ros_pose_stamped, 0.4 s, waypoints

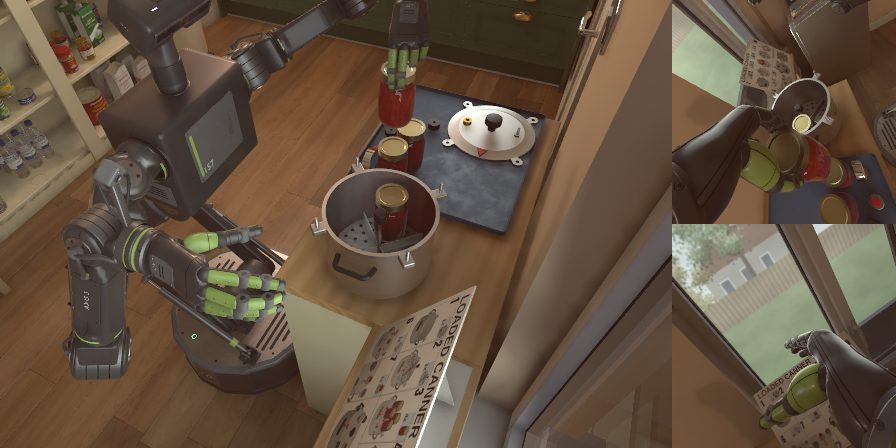R 477 -340 412, 69 68 -25, 72 -66 20, 96, tips 15 -12 123, 21 106 124, 4 106 125, -13 107 122, -28 104 102. L 437 214 338, 0 0 -100, -31 95 0, 64, tips 15 -7 125, 24 -87 126, 6 -85 125, -10 -42 56, -22 -42 51. Base. Camera 738 -608 898, -32 56 -77, 89 45 -4
right_pose: {position: {x: 0.4768, y: -0.3401, z: 0.4118}, orientation: {x: -0.696, y: -0.374, z: -0.589, w: 0.171}}
right_gripper: {position: 0.0960}
right_thumb: {thumb_x: 0.0149, thumb_y: -0.0120, thumb_z: 0.1231}
right_index: {index_x: 0.0211, index_y: 0.1057, index_z: 0.1242}
right_middle: {middle_x: 0.0040, middle_y: 0.1063, middle_z: 0.1253}
right_ring: {ring_x: -0.0125, ring_y: 0.1067, ring_z: 0.1216}
right_little: {little_x: -0.0282, little_y: 0.1044, little_z: 0.1022}
left_pose: {position: {x: 0.4366, y: 0.2141, z: 0.3383}, orientation: {x: -0.157, y: 0.988, z: -0.001, w: 0.001}}
left_gripper: {position: 0.0643}
left_thumb: {thumb_x: 0.0149, thumb_y: -0.0067, thumb_z: 0.1249}
left_index: {index_x: 0.0240, index_y: -0.0867, index_z: 0.1256}
left_middle: {middle_x: 0.0058, middle_y: -0.0852, middle_z: 0.1254}
left_ring: {ring_x: -0.0101, ring_y: -0.0418, ring_z: 0.0563}
left_little: {little_x: -0.0217, little_y: -0.0415, little_z: 0.0512}
base: {forward: 0.0000, left: 0.0000, turn_left: 0.000}

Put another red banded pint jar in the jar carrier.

right_pose: {position: {x: 0.4767, y: -0.3414, z: 0.4117}, orientation: {x: -0.696, y: -0.373, z: -0.589, w: 0.172}}
left_pose: {position: {x: 0.4310, y: 0.0701, z: 0.3462}, orientation: {x: -0.103, y: 0.995, z: -0.002, w: 0.003}}
left_gripper: {position: 0.0496}
left_thumb: {thumb_x: 0.0165, thumb_y: -0.0447, thumb_z: 0.1179}
left_index: {index_x: 0.0223, index_y: -0.0679, index_z: 0.1241}
left_middle: {middle_x: 0.0059, middle_y: -0.0655, middle_z: 0.1212}
left_ring: {ring_x: -0.0105, ring_y: -0.0414, ring_z: 0.0569}
left_little: {little_x: -0.0213, little_y: -0.0415, little_z: 0.0512}
